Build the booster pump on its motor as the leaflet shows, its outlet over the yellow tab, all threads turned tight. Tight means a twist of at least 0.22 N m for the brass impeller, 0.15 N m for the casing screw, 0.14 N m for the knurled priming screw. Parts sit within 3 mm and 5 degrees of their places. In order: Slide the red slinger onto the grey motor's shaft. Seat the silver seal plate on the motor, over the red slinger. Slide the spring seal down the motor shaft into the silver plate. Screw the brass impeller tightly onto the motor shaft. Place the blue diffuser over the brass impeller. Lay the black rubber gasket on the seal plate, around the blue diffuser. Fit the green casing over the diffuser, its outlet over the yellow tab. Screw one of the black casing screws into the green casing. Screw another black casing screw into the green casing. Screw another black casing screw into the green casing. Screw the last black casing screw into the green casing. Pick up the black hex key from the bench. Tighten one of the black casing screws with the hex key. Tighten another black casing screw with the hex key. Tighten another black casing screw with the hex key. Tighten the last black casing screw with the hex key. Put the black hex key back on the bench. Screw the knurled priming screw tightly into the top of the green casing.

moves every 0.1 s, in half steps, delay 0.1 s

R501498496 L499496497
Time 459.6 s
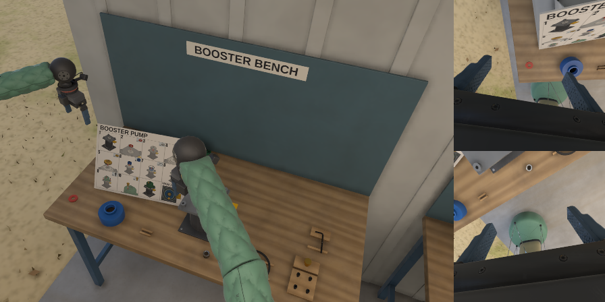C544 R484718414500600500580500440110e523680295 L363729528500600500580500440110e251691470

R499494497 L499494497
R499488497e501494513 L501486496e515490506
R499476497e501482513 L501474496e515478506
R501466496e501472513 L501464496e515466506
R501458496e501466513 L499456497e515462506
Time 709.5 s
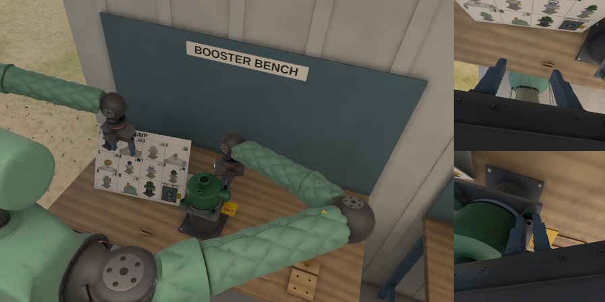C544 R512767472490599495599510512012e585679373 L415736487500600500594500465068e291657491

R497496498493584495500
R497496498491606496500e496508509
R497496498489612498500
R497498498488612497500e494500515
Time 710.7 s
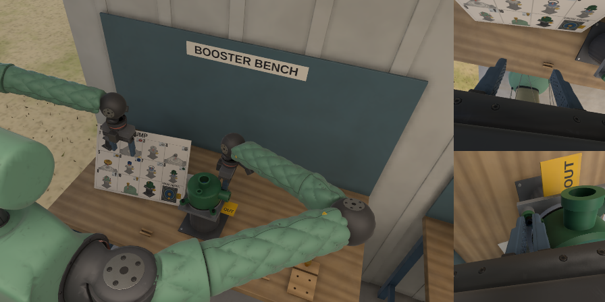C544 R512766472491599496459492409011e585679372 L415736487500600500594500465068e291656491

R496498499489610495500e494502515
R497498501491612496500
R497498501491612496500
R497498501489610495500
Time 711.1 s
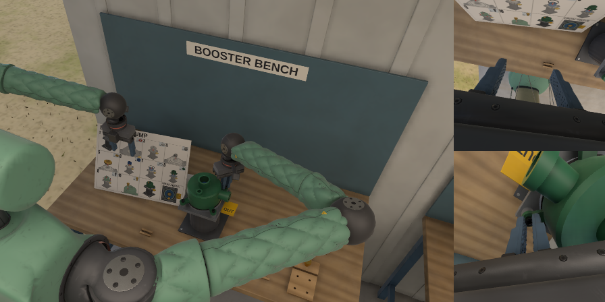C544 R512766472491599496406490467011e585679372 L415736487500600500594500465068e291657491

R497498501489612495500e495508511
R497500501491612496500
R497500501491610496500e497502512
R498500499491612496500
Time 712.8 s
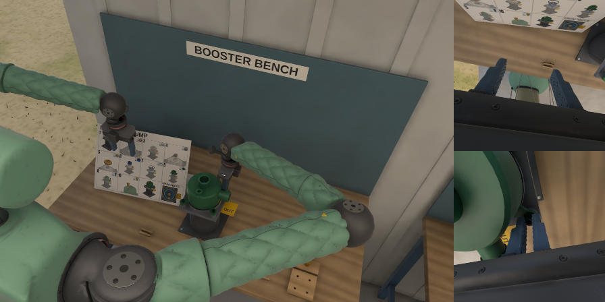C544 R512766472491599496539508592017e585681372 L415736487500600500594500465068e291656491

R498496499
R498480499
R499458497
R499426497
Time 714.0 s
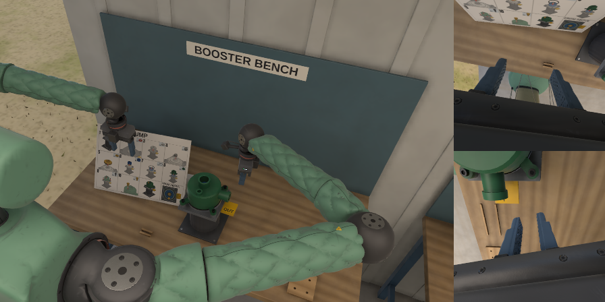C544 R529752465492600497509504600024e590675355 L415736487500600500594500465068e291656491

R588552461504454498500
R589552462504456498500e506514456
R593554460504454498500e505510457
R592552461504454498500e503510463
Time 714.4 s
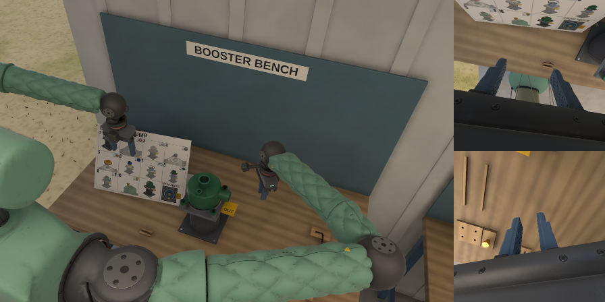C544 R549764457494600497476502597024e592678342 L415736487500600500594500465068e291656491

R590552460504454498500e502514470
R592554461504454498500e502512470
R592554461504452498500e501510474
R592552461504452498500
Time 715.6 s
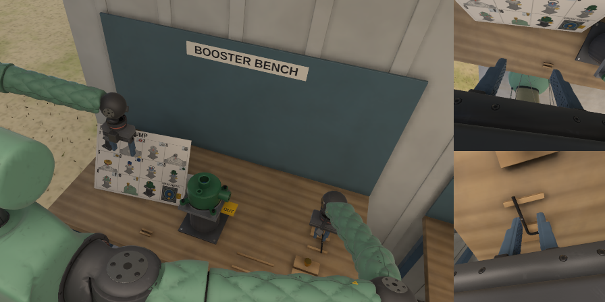C544 R606798434499600499406500534024e593684322 L415736487500600500594500465068e291656491

hold
hold
hold
R498510499
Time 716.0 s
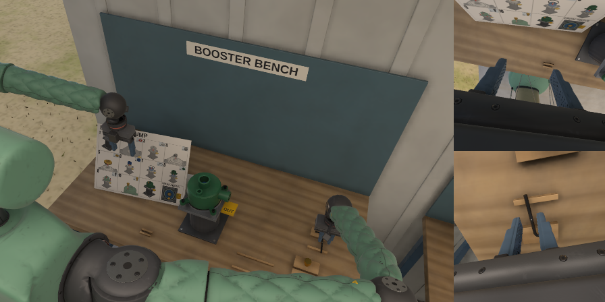C544 R610800433500600499404500528024e593684322 L415736487500600500594500465068e291656491

R498526499501500498500
R497540498
R497544498
R498534496
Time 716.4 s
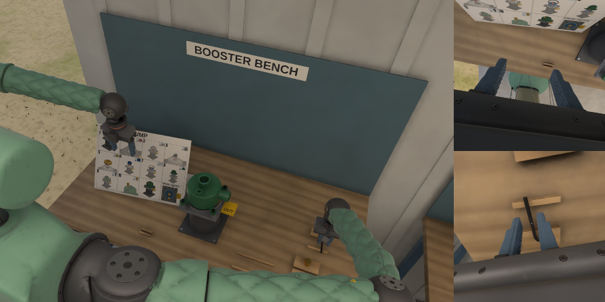C544 R610805433500600500404500528024e593686324 L415736487500600500594500465068e291656491

R498520499
R498506499
hold
R497500498500500500476
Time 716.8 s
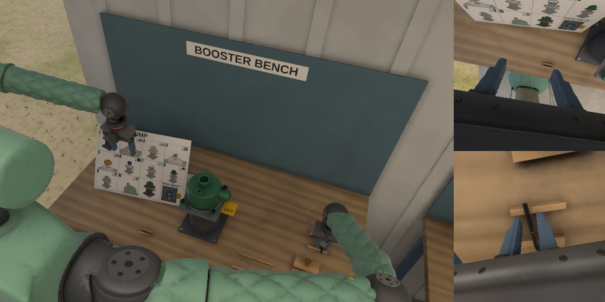C544 R610811433500600500404500528024e592688326 L415736487500600500593500465068e291656491

hold
hold
R501500498
hold
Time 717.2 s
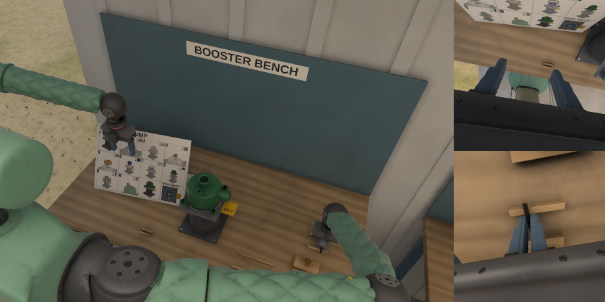C544 R610811433500600500404500528006e592688326 L415736487500600500594500465068e291656491

hold
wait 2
R497482498500498500500 L512494494498516496460
R490462500502496501500 L531492487498534492460
R467438506504484508500 L555488480499558484460
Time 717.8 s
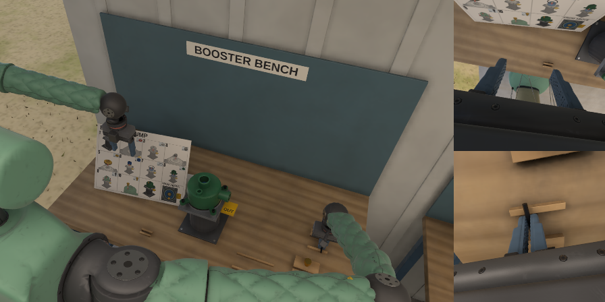C544 R610810433500600500404500528006e592688326 L416736487501600500592499461068e291656491

R439422511508472513500 L575482472498578479468e550512520
R417416516510462517500e502480487 L589480466501592474500
R407420519511458520500 L598478463506600470500
R403420521512456521500 L600478464511604466500
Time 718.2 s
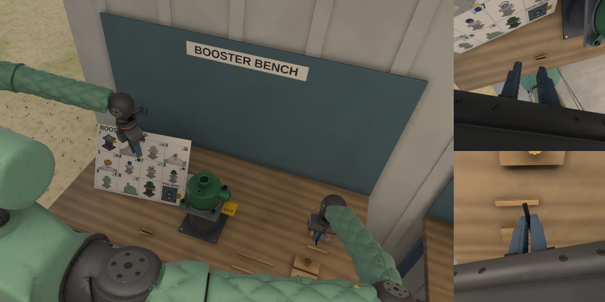C544 R599797435492600504401492510006e593684320 L431733482513599495560488421024e299658494

R404426519515456520500 L599478466514600466500e569534520
R403424521519456518500 L601478463519600465500e569532520
R404422519521458519500 L601476463524600461500e568532518
R404424519521460519500 L600476464528596459500e565536515
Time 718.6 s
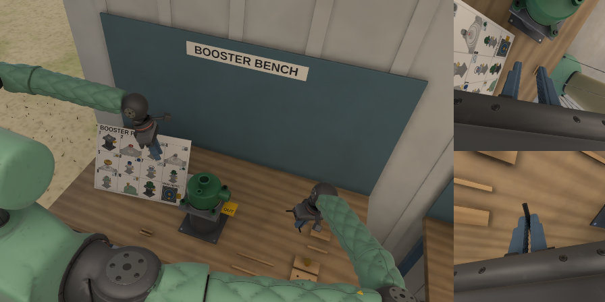C544 R579781440477597510405479477006e593681315 L453729474531594488487492401024e312663499

R402422520522458517500e500496510 L601476463532594457500e570542511
R403422521524458514500e501490516 L600476464537590457500e572544515
R404422519526460515500e501492516 L597476465541588455500e572544508
R404424519528462516500 L597478465544588453500e573548507
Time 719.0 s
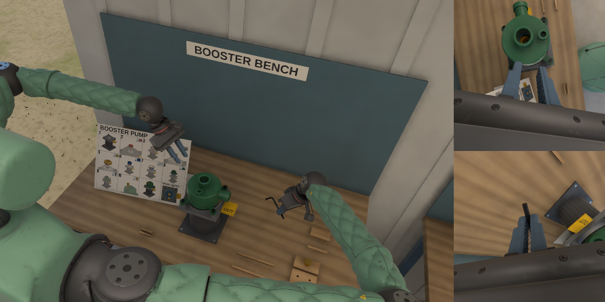C544 R560765444462591515419475446006e593679314 L475724467547586482429525434024e325670501

R403420521530462516500 L600474464548586451500e577546504
R402420520531462514500 L594476465550578452500e574542502
R403424518533462513500 L585480468548566455500e568538500
R404420519534464511500 L565480476539550464500
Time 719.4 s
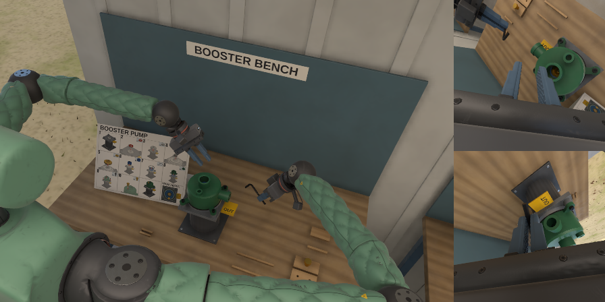C544 R540750448448583521440481422006e593678314 L496720460561575476422562496024e339677503

R410426518531468512500 L540486484527532475500
R425436514528476509500 L518490491515516486500
R447456510520484506500
R473476504511492505500
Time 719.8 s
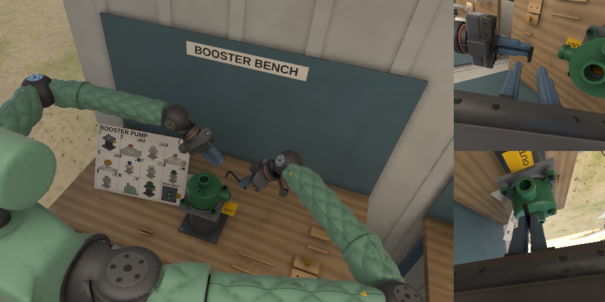C544 R523736451437573525461497408006e593678317 L506718457568568474438573530024e346681503

R488490499503496502500
hold
hold
L503504495498498503500
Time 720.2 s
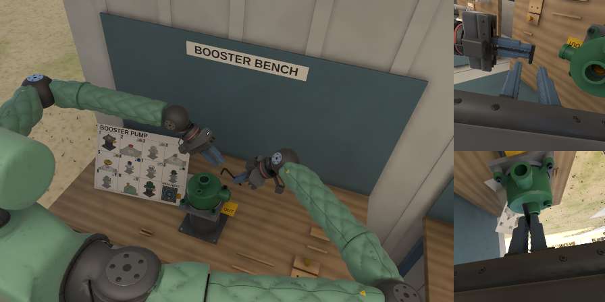C544 R519733452434571525464500407006e593678318 L506718457568568474438573530024e346681503

L508512491498496506500
L519522486498496506500
L525528485
L527530485
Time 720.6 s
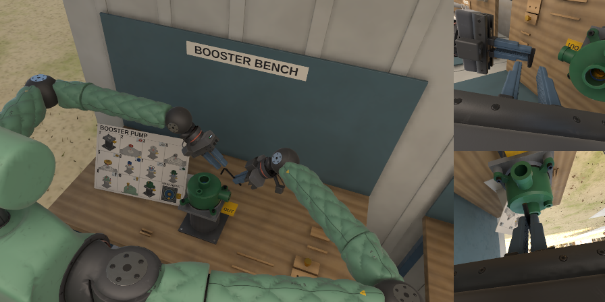C544 R519733452434571525464500407006e593678318 L509721456567570474435571528024e350681502

L526528486
L517520490
L508512491500500500500
L502502497
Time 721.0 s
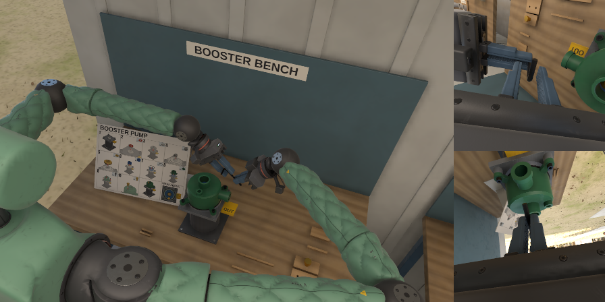C544 R519733452434571525464500407006e593678318 L515727453566570474435571527024e356685502

hold
hold
L496496499500500500476
hold
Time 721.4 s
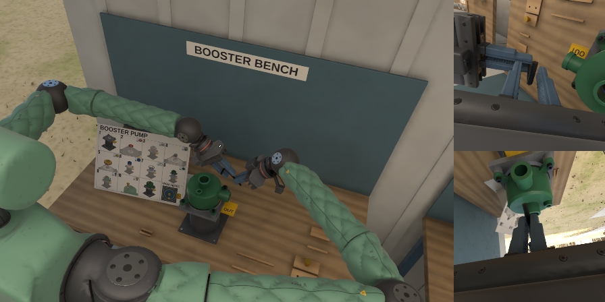C544 R519733452434571525464500407006e593678318 L515728453566570474435571527024e357685502

hold
hold
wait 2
R497496501500500500518
hold
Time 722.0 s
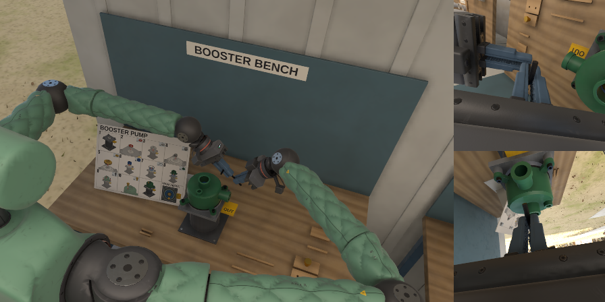C544 R519733452434571525464500407006e593678318 L515728453566570474435571527006e357685502

hold
R497496498 L498498496
hold
hold
hold
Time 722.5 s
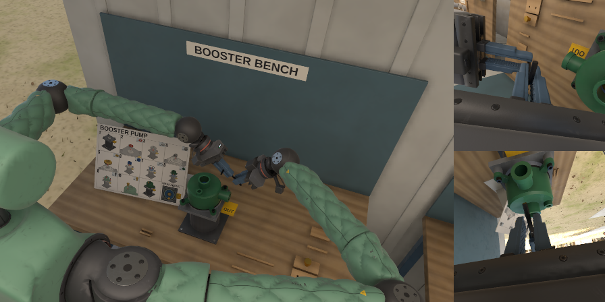C544 R519733452434571525464500407024e593678318 L515728453566570474435571527006e357685502

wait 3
R506486495
R520474489
R542462481
R563458473e498486467 L498496499499498502500
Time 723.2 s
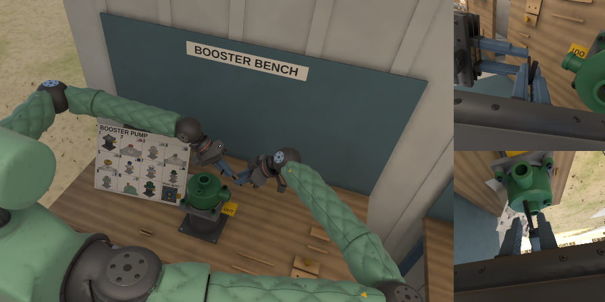C544 R522731451434571525464500407024e593678316 L515728453566570474435571527006e357685502

R581464466e497486459 L498492503494492508500
R591474463e496490461 L496490509488482518500
R592484461 L495492521477468533500e538466497
R592484461 L495496528471456546500e546454497
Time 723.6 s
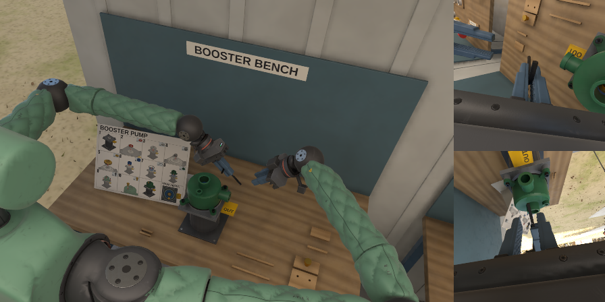C544 R538724445434571526464500407024e592675305 L515727454563573475429568520006e358683502

R589484462 L496498534469450552500e555450494
R586484462 L495500535472444556500
R564484474 L495498533478442553500
R542492481 L492502533481438552500
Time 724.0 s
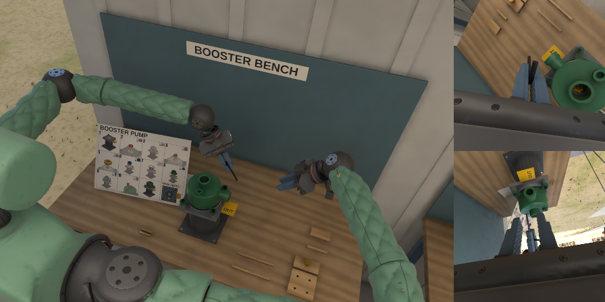C544 R557721437434571526464500407024e590673296 L515727461543587476410538479006e367672501

R518492491 L493506534485436550500e568456482
Re504502512 L493514534489436551500
R498496499 L492524533494436552500
L492536529499438548500
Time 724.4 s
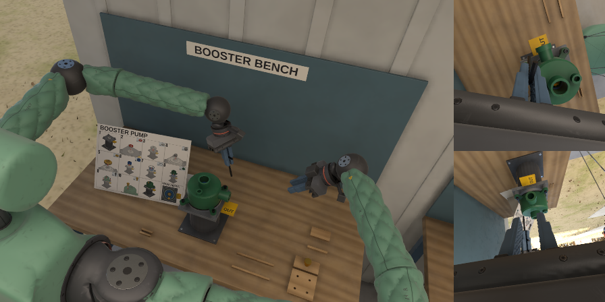C544 R564721435434571525464500407024e590674294 L514730468518596479423501436006e379661498

L492564522502444543500
R496496499 L495578514505458532500
L494566505504476519500e550532483
L493546503503486509500e535522488
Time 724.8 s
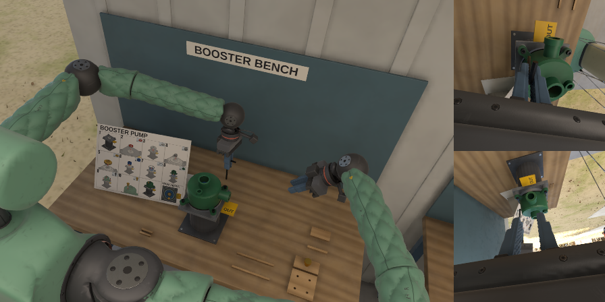C544 R564721435434571525464500407024e590673294 L513742473496598482456482412006e391661494

L496516499e525518493
Le519514494
L497496498500500500500
hold
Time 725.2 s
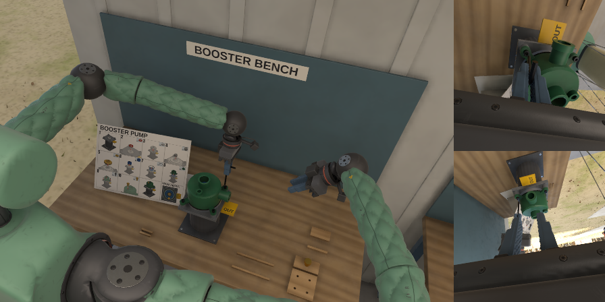C544 R564720435434571525464500407024e590672294 L513748474493598483462481409006e393662493

L500496500
L498504499
L498510499
L498510499
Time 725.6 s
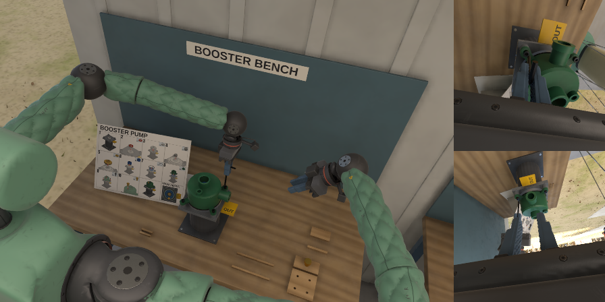C544 R564721435434571525464500407024e590673294 L513749473492598483462481409006e394663493

L498508499
L497506498
L497506498
L497502501
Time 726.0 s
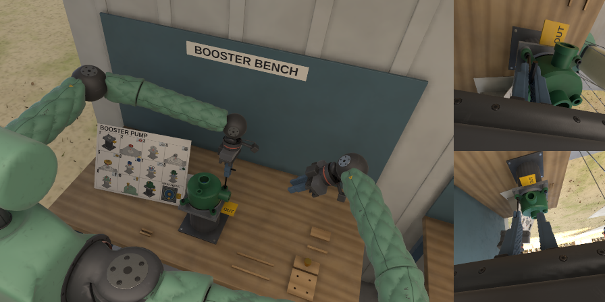C544 R564721435434571525464500407024e590673294 L513751474492598483462481409006e394664493

L498502503
L499502504
L501502506500500500500
hold
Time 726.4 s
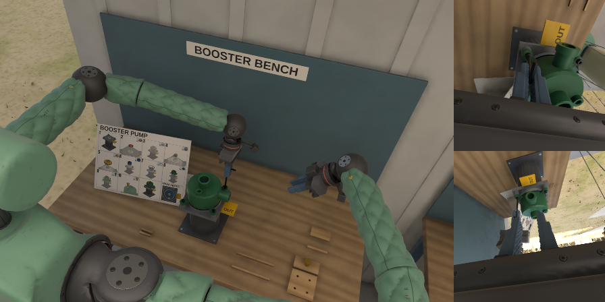C544 R564721435434571525464500407024e590673294 L514752474492598482462481409006e394665493

L499496504
L498496499512500494500
L495496494522500489500
L492496490528496488500
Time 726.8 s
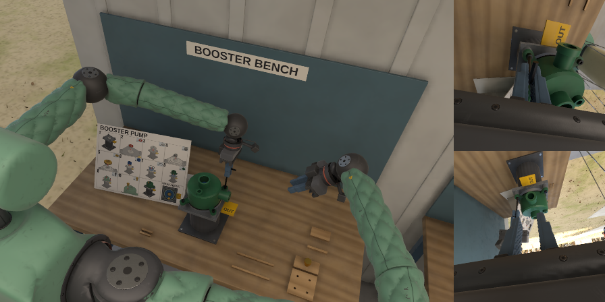C544 R564721435434571525464500407024e590673294 L514752474492598483462481409006e395665493

L492496490525492488500e509466494
L495496494516482494500e512480494
L495496497508480498500e513498495
L497498498503496499500
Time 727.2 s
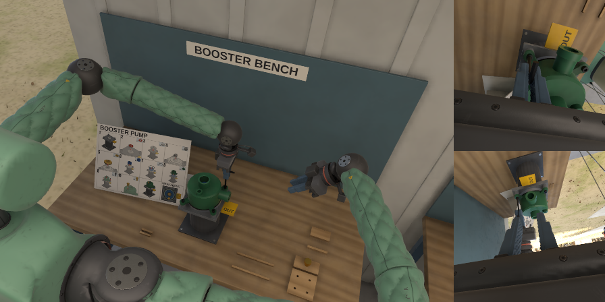C544 R564721435434571525464500407024e590673294 L513752472500600499467499406006e393658493

L497498498500520500500
L495498497500534500500e509512497
L495498497501540498500
L495498497501552498500
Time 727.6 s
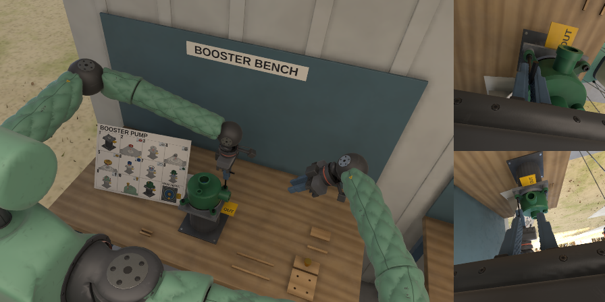C544 R564721435434571525464500407024e590673294 L513752472499600499459499409006e393658493

L495500497500564500500e515516496
L497500498500570500500
L497498498502572501500
L497498498500572500500e512518496
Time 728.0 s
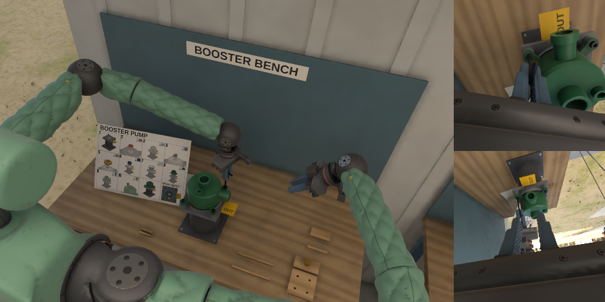C544 R564721435434571525464500407024e590673294 L512752472500600499424499434006e392659493

L496498499500572500500
L494498498501572498500
L496498499501566498500e508518498
L497498498500544500500
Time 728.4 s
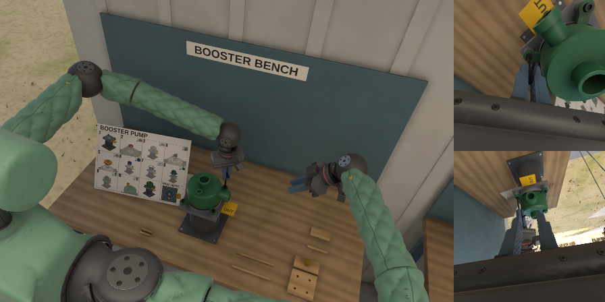C544 R564721435434571525464500407024e590674294 L512752471500600500402500481006e392661494

hold
hold
L498498499
L498498499501500498500
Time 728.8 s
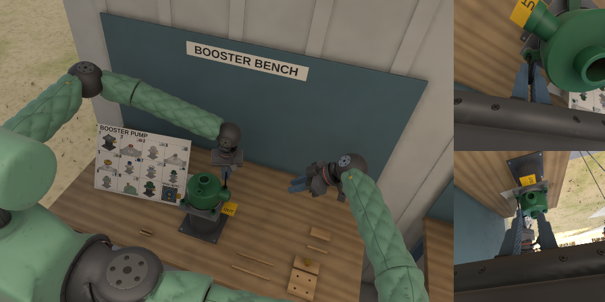C544 R564721435434571525464500407024e590673294 L512752471499600500400499499006e392661494

L498496499501484498500
L498496499501472498500
L498494499500476500500
L497490498
